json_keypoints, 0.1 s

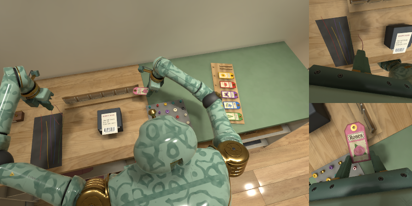R 583 -60 105, 9 29 -95, 95 -31 -1, 49. L 534 403 217, -4 -11 -99, -38 -92 12, 0. Base. Camera 20 85 964, 48 -15 -86, -27 -96 2
{"right": {"points": [572.7, -95.6, 219.5, 550.7, -49.9, 105.5, 616.0, -71.1, 105.1]}, "left": {"points": [539.4, 417.2, 336.4, 530.4, 394.3, 218.5, 538.1, 412.6, 216.1]}, "base": [0.0, 0.0, 0.000]}

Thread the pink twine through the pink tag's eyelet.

{"right": {"points": [572.7, -95.7, 219.5, 554.8, -51.2, 105.5, 611.9, -69.8, 105.1]}, "left": {"points": [546.5, 365.9, 345.6, 537.3, 340.2, 228.3, 544.5, 358.6, 225.4]}}
